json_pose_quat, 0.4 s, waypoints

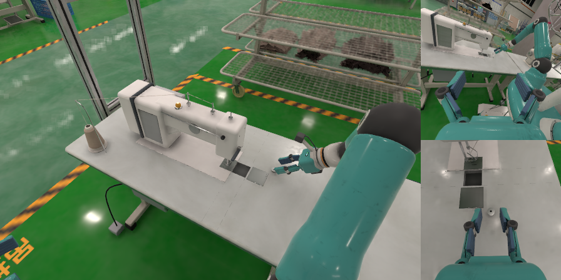R 267 -604 721, 70 17 -69, 23 -97 0, 37. L 447 66 938, -10 -99 -13, -94 5 33, 96. Camera 115 -60 1357, 47 -52 -71, -74 -67 0
{"right": {"position": [0.267, -0.604, 0.721], "rotation": [0.046, -0.914, -0.109, -0.389], "gripper": 0.037}, "left": {"position": [0.447, 0.066, 0.938], "rotation": [0.556, 0.592, -0.465, 0.353], "gripper": 0.096}}

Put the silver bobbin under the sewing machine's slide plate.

{"right": {"position": [0.285, -0.600, 0.699], "rotation": [0.045, -0.914, -0.109, -0.389]}}
